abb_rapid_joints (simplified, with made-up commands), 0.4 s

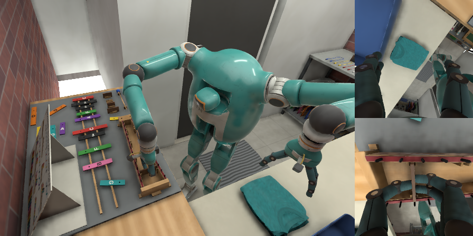R joints 91 33 -87 77 -87 76 -3, 495 -48 877, -2 -1 -100, -42 -91 2, 1, tips 0 -10 129, 12 8 130, -12 8 130. L joints -26 118 45 107 -62 90 -61, 339 403 1114, 0 0 -100, 0 -100 0, 126, tips 0 75 145, 12 -74 147, -12 -74 147. Torso joints 487. Base. Camera 872 348 1646, -62 -44 -65, -63 77 8
T_ROB_R: MoveAbsJ [91.2,32.6,-86.9,77.3,-86.5,76.2,-2.6], v10, fine, tool0;
T_ROB_R: g_MoveTo 0.8;
T_ROB_R: Set_thumb [0.0,-9.9,128.6];
T_ROB_R: Set_index [11.5,8.1,129.8];
T_ROB_R: Set_middle [-11.5,8.0,129.9];
T_ROB_L: MoveAbsJ [-25.8,118.2,44.8,107.4,-62.2,90.5,-61.4], v10, fine, tool0;
T_ROB_L: g_MoveTo 126.1;
T_ROB_L: Set_thumb [0.0,75.1,145.4];
T_ROB_L: Set_index [11.5,-74.1,146.5];
T_ROB_L: Set_middle [-11.5,-74.1,146.5];
Set_torso [487.2];
Set_base [0.0,0.0,0.0];

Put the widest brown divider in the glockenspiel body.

T_ROB_R: MoveAbsJ [90.3,32.1,-87.3,76.7,-87.1,75.3,-2.7], v30, fine, tool0;
T_ROB_R: g_MoveTo 0.0;
T_ROB_R: Set_thumb [0.0,-0.7,123.3];
T_ROB_R: Set_index [11.5,1.3,125.9];
T_ROB_R: Set_middle [-11.5,-0.8,124.9];
Set_base [-0.3,-0.2,0.0];
